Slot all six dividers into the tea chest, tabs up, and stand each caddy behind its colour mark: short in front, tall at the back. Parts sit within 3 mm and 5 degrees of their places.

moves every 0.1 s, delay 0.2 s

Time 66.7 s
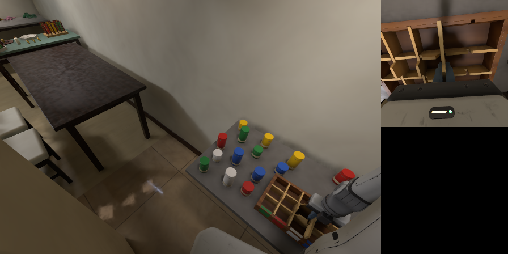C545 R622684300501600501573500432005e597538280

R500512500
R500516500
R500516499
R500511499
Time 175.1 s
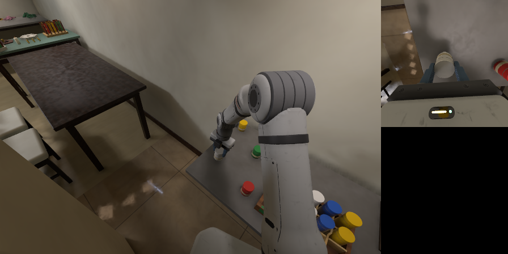C545 R537675376499600501574501432047e543546314

R533477460
R534481459
R535483459
R535485459
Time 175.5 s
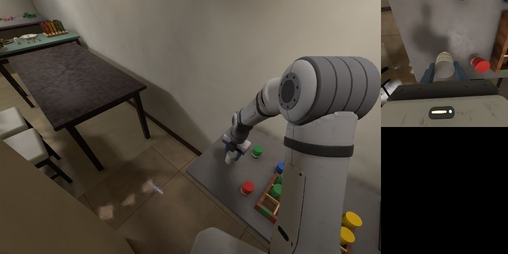C545 R550664361499600502574502432047e549534300

R535485458
R535486457
R535487457
R536489458
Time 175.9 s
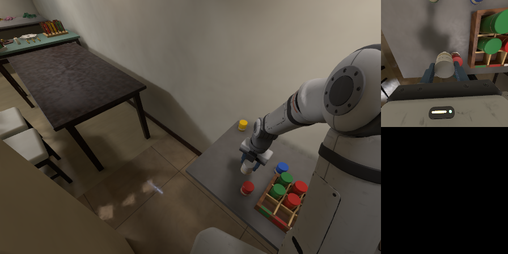C545 R565657344499600502574502432047e555526285

R536490458
R536492457
R536493457
R537496457
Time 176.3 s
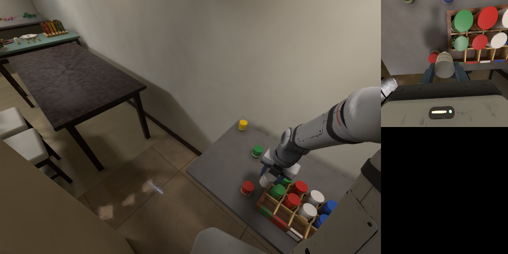C545 R580652327499600502574502432047e559521271

R537499457
R536506457499501499500
R533513460
R526522470499500499500
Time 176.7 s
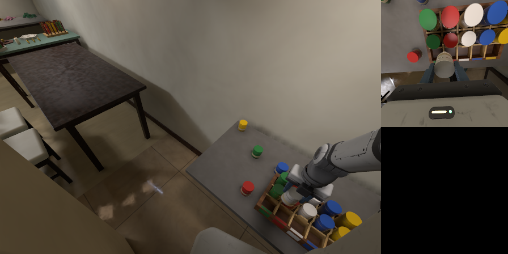C545 R595650309499600502574502432047e561519261

R518527480
R509524490
R504517497
R501509499
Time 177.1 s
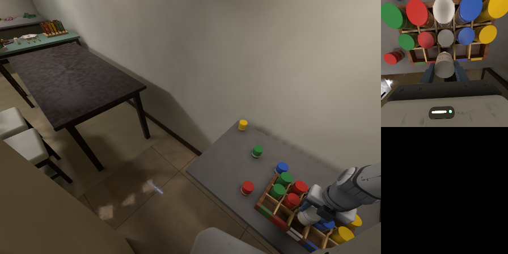C545 R606659295500600501573501432047e569521262

R500505500
hold
hold
hold
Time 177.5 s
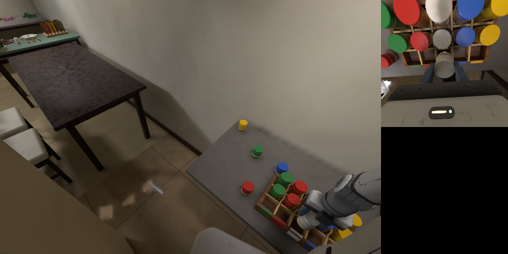C545 R607664294501600501573500432047e574523266

R500504500
R500510500
R500520500
R500527500
R499530500
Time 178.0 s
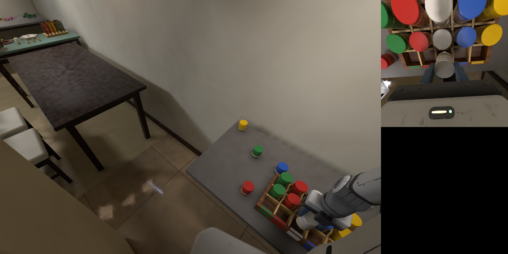C545 R607666295501600501573500432047e576524267

R499528500
R500520499
R500513500
R500506500
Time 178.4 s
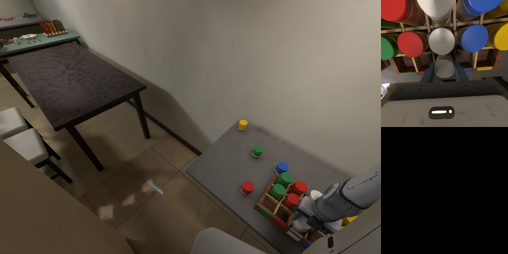C545 R607678295500600501573500432047e586530276

R500503500500500500517
hold
hold
R500500500
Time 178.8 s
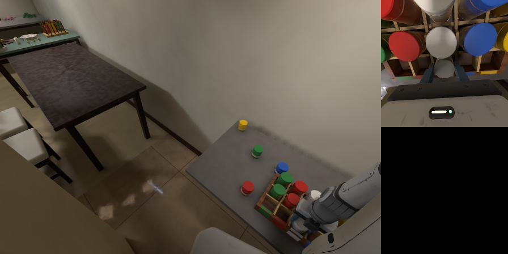C545 R607682295501600501573500432050e589533279

hold
hold
R500494500
R500487500
R499476503
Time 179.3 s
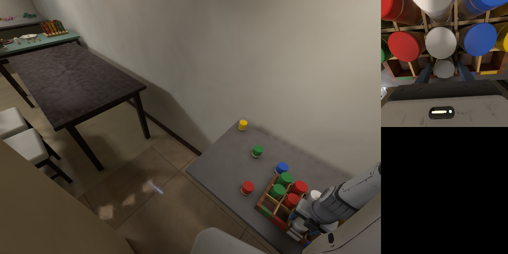C545 R607682295501600501573500432064e589533279

R498468509500499500500
R496465523501496500500
R494467536501494500500
R493474547501493499500
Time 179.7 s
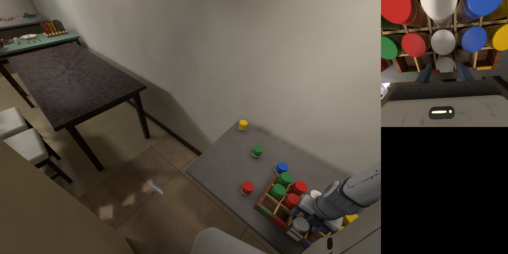C545 R607673296501600501574500432064e581527273

R492481551502492499500
R492488553502491500500
R492491554502491500500
R492495555502492500500
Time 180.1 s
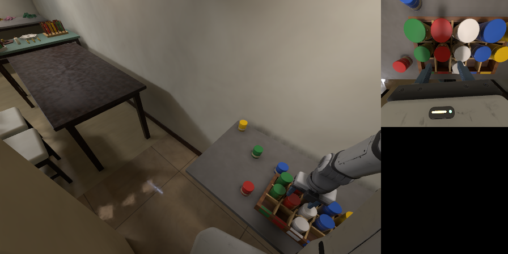C545 R603661314502600503580500440064e571524273

R491496556502492500500
R491498555502491500500
R491499555502491500500
R492501555502491499500
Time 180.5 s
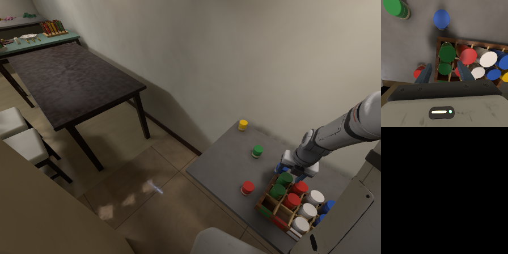C545 R600658337501600505587501450064e570528283

R492502555502491499500
R491502555502491500500
R491502555502492500500
R491503555502492500500
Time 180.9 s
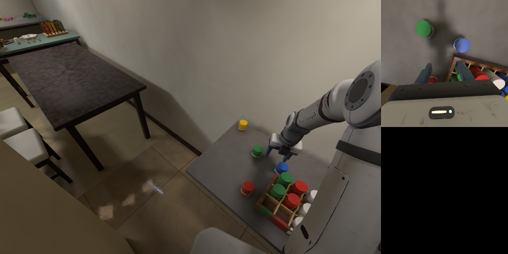C545 R596658360502600507593501462064e570534295

R491504555502491499500
R491504555502491499500
R492505555502492500500
R492506555502492500500
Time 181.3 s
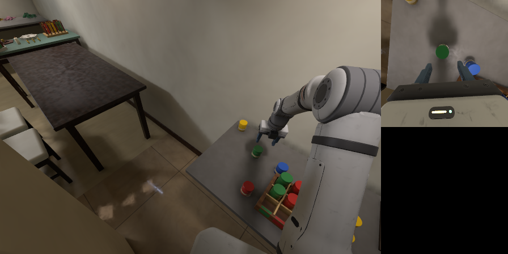C545 R592659383501600509597501474064e569544308

R492506555503491499500
R491507554503491499500
R491508554502491500500
R491511554502492500500
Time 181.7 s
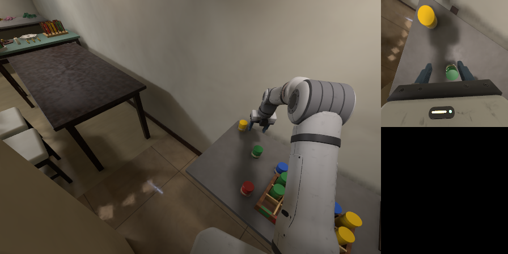C545 R588662406500599511599501487064e568557321

R492514552502492499500
R493517543502493499500
R495519533502495500500
R498517519
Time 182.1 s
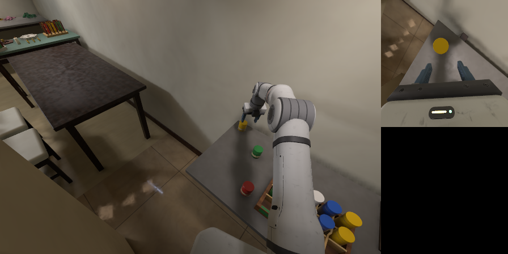C545 R584666428500599513600501499064e566579334

R499513508501499500500
R500507502
R500503500
hold
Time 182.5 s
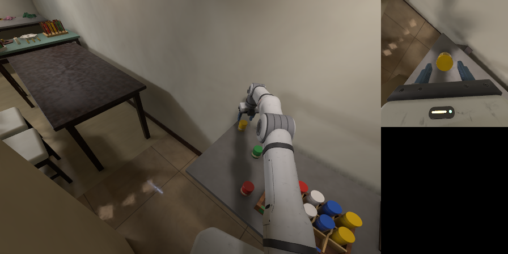C545 R582673437499599514600501504064e566596339

R500500500
hold
hold
R500507499
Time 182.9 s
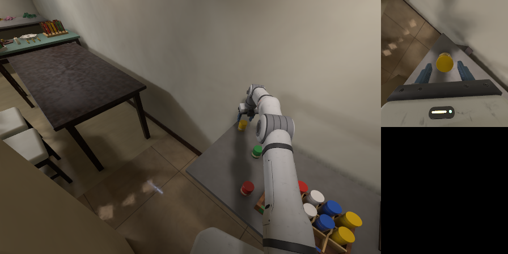C545 R582674438499599515600500504064e566596340

R500513499
R501518500
R501517500500500500492
R500512500
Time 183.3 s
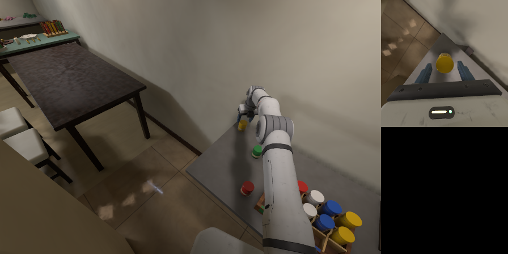C545 R582677438499599515600500504064e566597340

R500506500
hold
hold
R500499500500500500485
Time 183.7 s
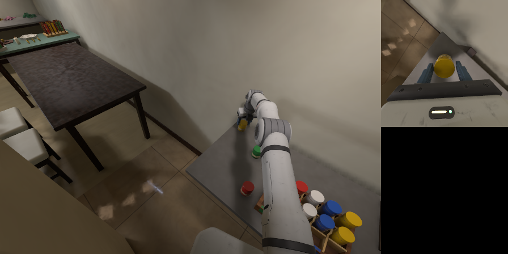C545 R583682438499599515600500504056e566601341

hold
hold
hold
R500499499500500500493
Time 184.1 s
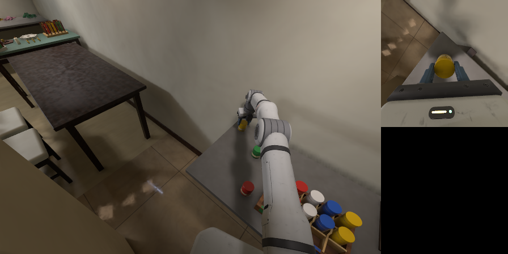C545 R583682438499599515600500504047e567601341

R500494499
R500487499
R501476495
R503467488
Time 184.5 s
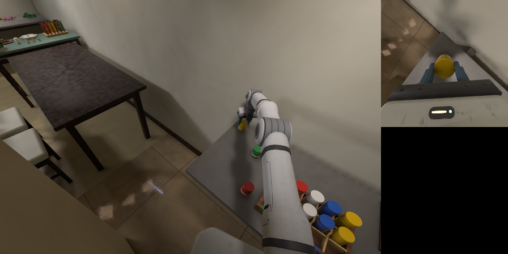C545 R583681438499599515600500504047e566600340

R507461475
R510464463
R512469454500500500500
R513475451
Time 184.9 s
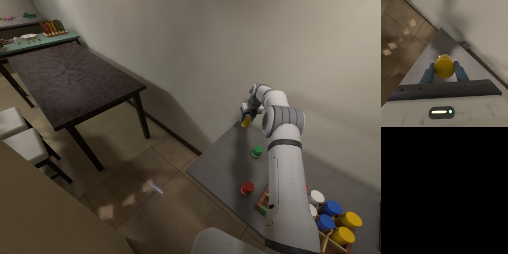C545 R585668430499599515600500504047e567585336

R513480449
R514484447
R514486447
R515488447
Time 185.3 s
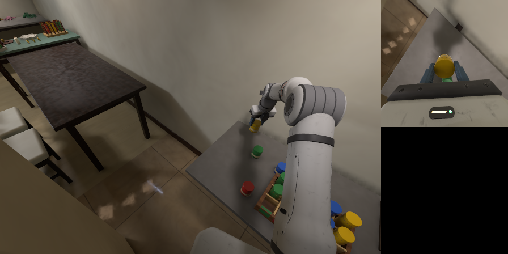C545 R590658410499599516600500504047e569560323

R515489447
R514490446
R514490446
R514491446
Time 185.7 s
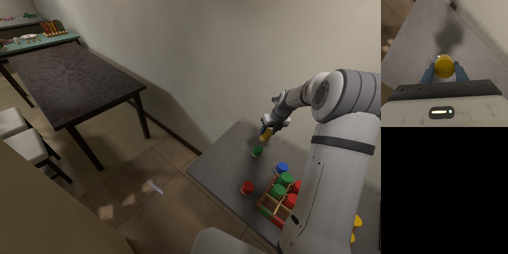C545 R597653388499599515600500504047e571544309

R515491447
R515491447
R514491446
R514491446
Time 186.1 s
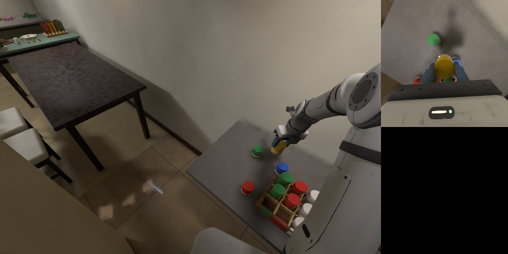C545 R603650366499599515600500504047e572534294

R515490447
R515490447
R515491447
R515491447
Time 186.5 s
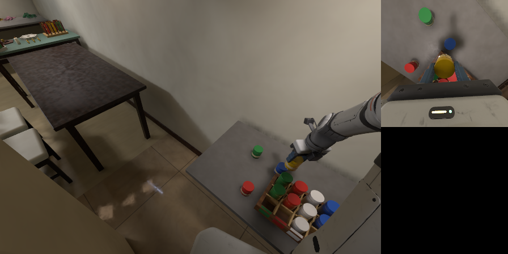C545 R609646343499599515600500504047e571526279

R515491447
R515492446
R515494446
R515496446
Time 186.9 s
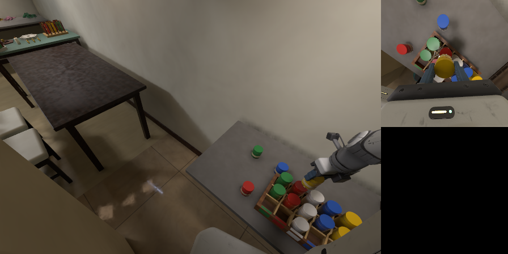C545 R616642321499599515600500504047e569521265

R515500446
R515505447
R515512448
R515520451
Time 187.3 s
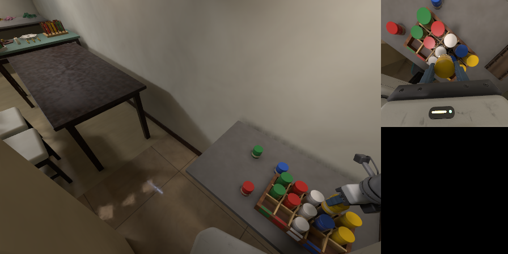C545 R622641298499599516600500504047e566519255

R513531458
R511539466
R507542478
R504538488
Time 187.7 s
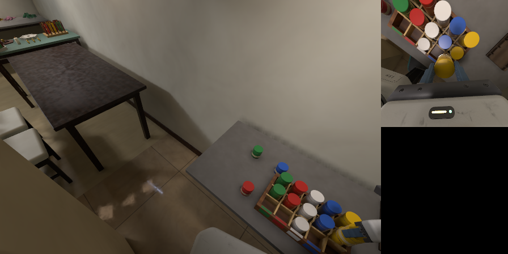C545 R628651279499599515600500504047e571520252

R501528495
R500518498
R500509500
R500504500
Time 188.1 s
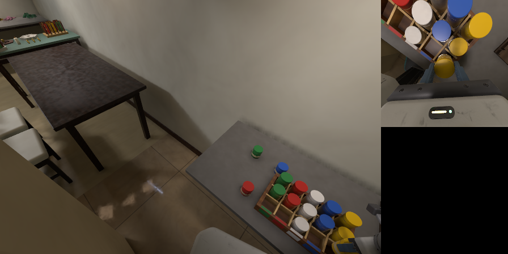C545 R629666274500599515600500504047e586525254

hold
hold
hold
R500505501
R500513501
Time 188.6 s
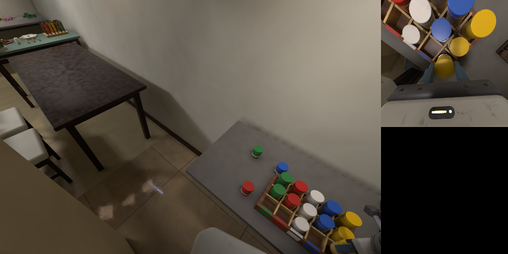C545 R629667274500599515600500504047e589526254

R500523501
R500529500
R500525500
R500517500
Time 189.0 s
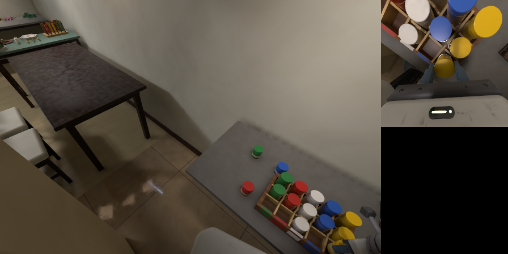C545 R629673274500599515600500504047e594529256

R500509500
R500505500500500500517
hold
R500501500
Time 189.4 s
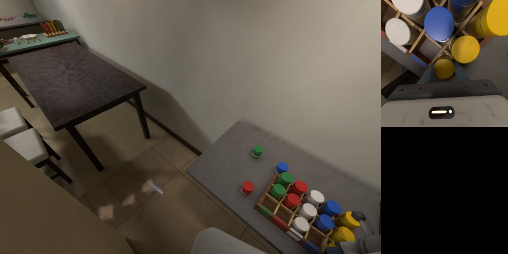C545 R629681274500599515600500504047e603534258

hold
hold
hold
hold
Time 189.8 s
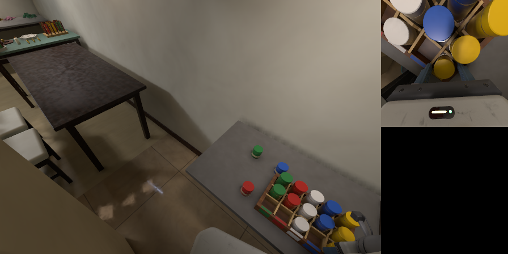C545 R629682274500599515600500504064e603535258

hold
R500494500
R500487500
R500476501
R499466503
